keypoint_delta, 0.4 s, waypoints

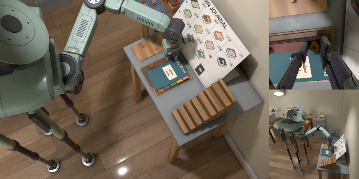R 135 1364 718, 0 100 0, 94 0 34, 26. Base. Camera 2198, -3 93 37, 100 3 0

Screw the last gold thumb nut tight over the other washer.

R500500501526500526475500474 B500500500
